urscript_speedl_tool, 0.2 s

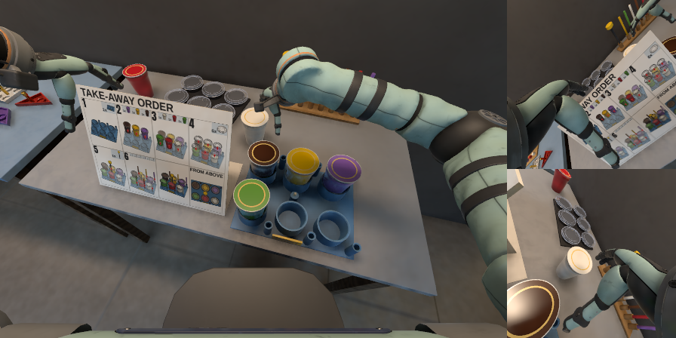R 46 393 431, 0 100 -1, -27 1 96, 81, tips 13 -22 96, 18 101 97, 3 102 98. L -290 256 312, 0 100 0, -24 0 -97, 81, tips 10 25 96, 19 -101 98, 4 -101 103. Base. Head 0 52. Camera 583, 0 83 55, 100 0 0

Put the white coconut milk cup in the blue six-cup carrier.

speedl(in_tool([0.048, 0.229, -0.004, 0.00, 0.00, 0.00]), a=5) # right
rq_move(0) # right
set_thumb([0.000, 0.000, 0.000]) # right
set_index([0.000, 0.000, 0.000]) # right
set_middle([0.000, 0.000, 0.000]) # right
speedl(in_tool([0.000, 0.000, 0.000, 0.00, 0.00, 0.00]), a=5) # left
rq_move(0) # left
set_thumb([0.000, 0.000, 0.000]) # left
set_index([0.000, 0.000, 0.000]) # left
set_middle([0.000, 0.000, 0.000]) # left
set_base([0.000, 0.000, 0.00])
set_head([0.00, 0.00])
